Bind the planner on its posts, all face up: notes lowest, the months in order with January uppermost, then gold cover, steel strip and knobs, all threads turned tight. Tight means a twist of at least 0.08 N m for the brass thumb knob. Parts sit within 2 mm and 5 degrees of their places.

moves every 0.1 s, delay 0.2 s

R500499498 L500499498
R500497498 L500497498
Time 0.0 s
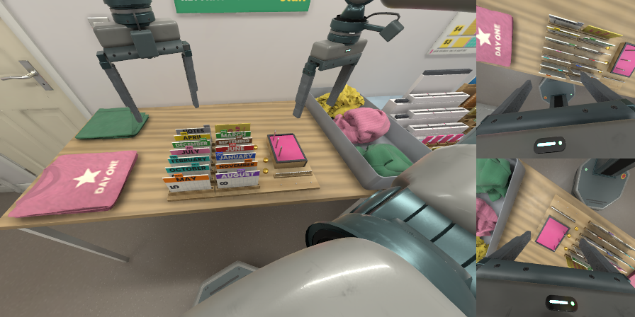C548 R557569360500600500412500453128e630505316 L456558339500600500588500547128e391502285

R500491498e499492501 L499491498e501493501
R499483499e499483502 L499483499e501485501
R499473499e498474501 L499474499e501476501
R499466498e498469501 L499467498e502472501
R499465498e498468500 L500465498e502471501
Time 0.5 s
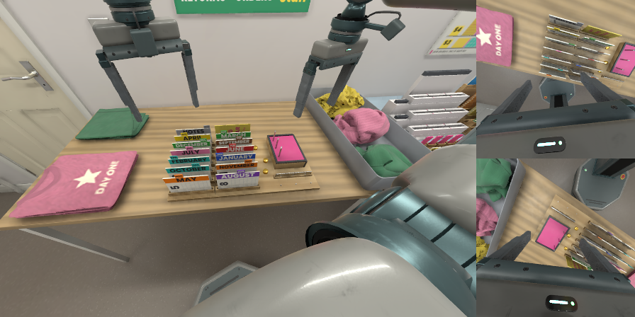C548 R558568360500600500412500453128e630505315 L456557339500600500588500547128e392502284

R500467498e498470501 L500467498e502472501
R500470499e499472501 L500471499e501473502
R500471499e499472502 L500471499e501473502
R499471499e499471502 L499471499e501472502
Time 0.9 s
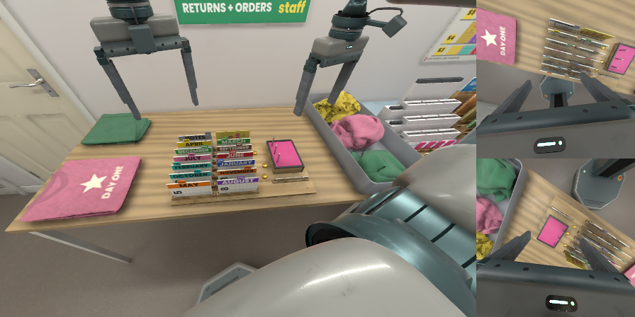C548 R557567360500600500412500453128e630504315 L456556339500600500588500547128e392502284

R499470498e499470501 L499470498e501472501
R499471498e499471501 L499472498e500473501
R500473498e499472502 L500473498e500474502
R500478498e500475503 L500478498e499477503
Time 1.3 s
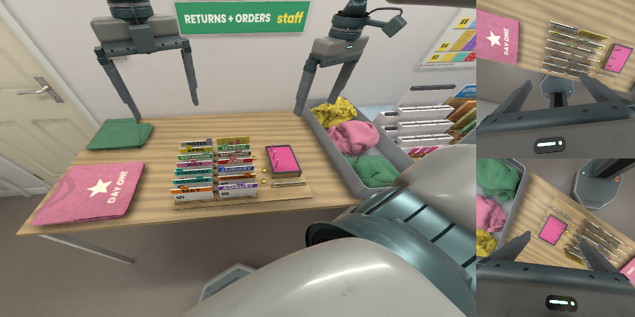C548 R557567360500600500412500453128e630504315 L456556339500600500588500547128e392502284

R500486499 Le499485502
hold
hold
hold
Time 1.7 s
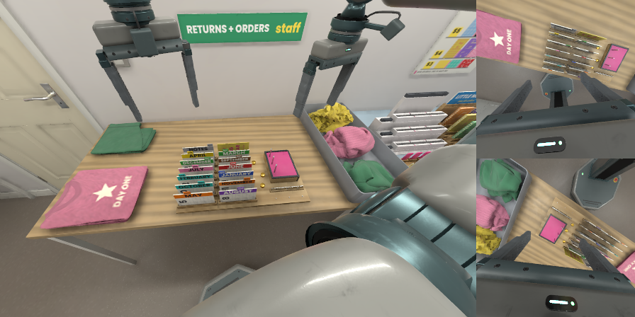C548 R557569360500600500412500453128e630505316 L456558339500600500588500547128e391503285

hold
hold
B500501497
B498505487
B496511471
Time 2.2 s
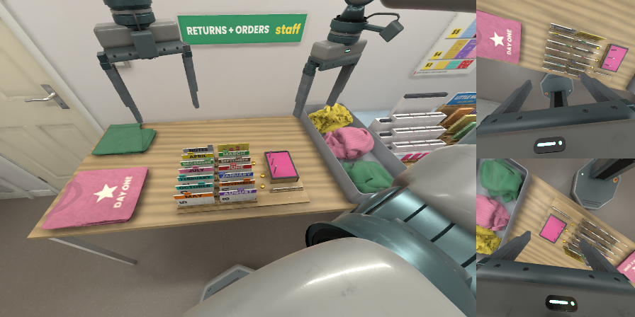C548 R557569360500600500412500453128e630505316 L456558339500600500588500547128e391502285

B493517454
B492522441
B490525432
B490526429
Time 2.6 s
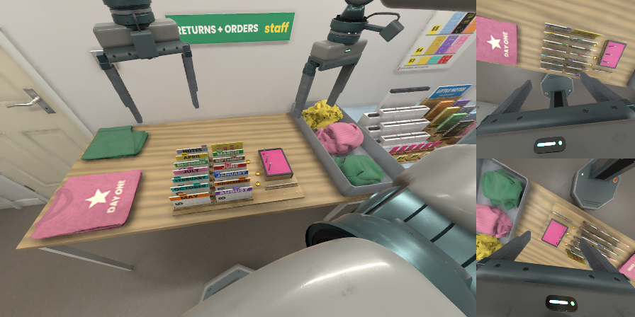C548 R557569360500600500412500453128e630505315 L456558339500600500588500547128e391502283

R499499499 B491526431
B492523438
B494519449
B495512465
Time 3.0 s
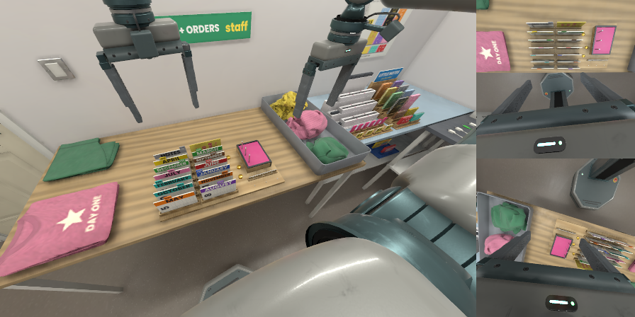C548 R557569360500600500412500453128e630505316 L455558339500600500588500547128e391502285

B498506483
hold
hold
L499499499
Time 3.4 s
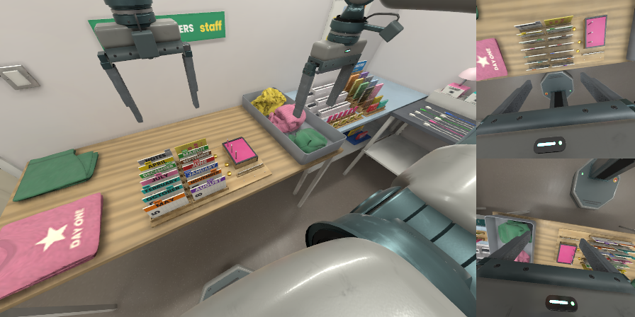C548 R558569361500600500412500453128e630505316 L456558340500600500588500547128e392503286

hold
hold
R500498497500500500460 L485496483
R500499499500500500460 L470494471
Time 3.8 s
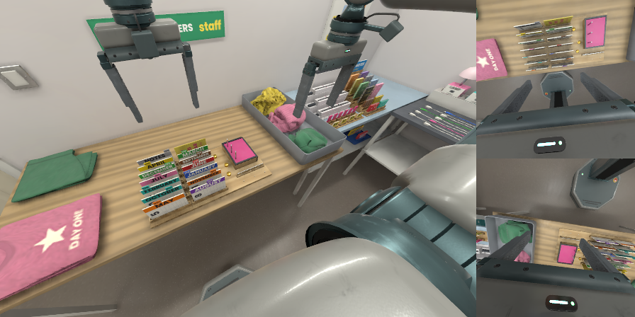C548 R557569360500600500412500453128e630505315 L456558339500600500588500547128e391502284

R499500499500500500460 L457491459
R498499498500500500460 L453490454e455499460
R498498497500500500460 L452490452e457499458
R500498498500500500472 L453490453e459500456
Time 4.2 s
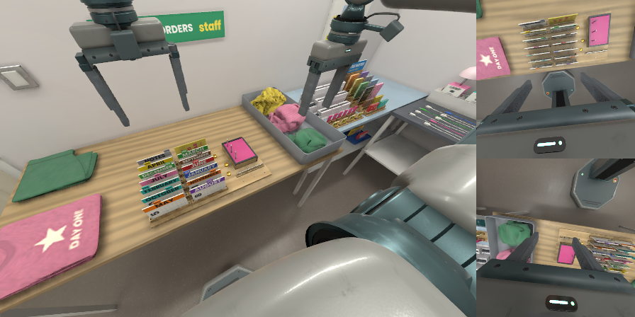C548 R557569360500600500412500453084e630505315 L449557333500600500588500547128e383502279

R501499499 L454490454e461503455
L453490454e463505454
L453490454e464507452
L454490455e468507453
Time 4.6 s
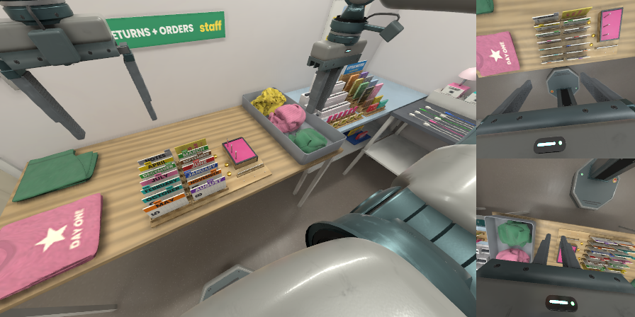C548 R558569360500600500412500453026e630505316 L434554319500600501588500547128e370502264

L467493467
L482496480
hold
hold
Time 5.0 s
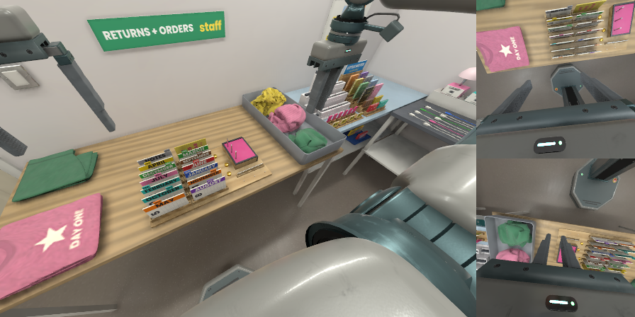C548 R558569361500600500412500453026e631505316 L420551305500600500588499547128e359504249

hold
hold
L499499498
R499498497
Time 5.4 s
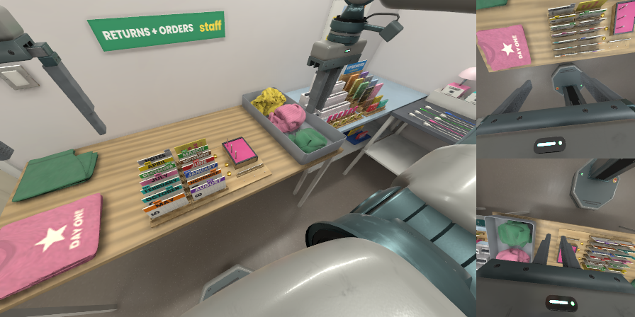C548 R558569361500600500412500453026e630505316 L418550303500600500588500547128e358504247

R499498496 L499498497
R499497496 L499498497
hold
hold
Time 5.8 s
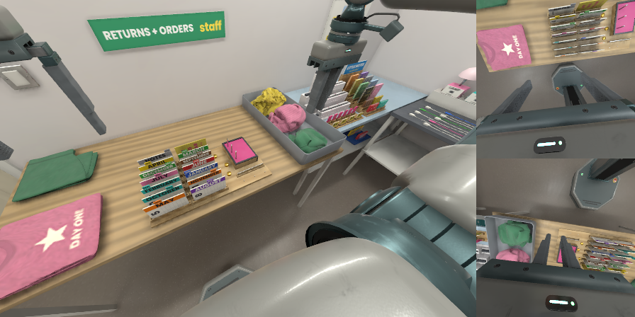C548 R558569360500600500412500453026e630505316 L418550303500600500588500547128e358504247

hold
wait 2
R500500499500501500500
R501500500500502501500
R502502502500505503500
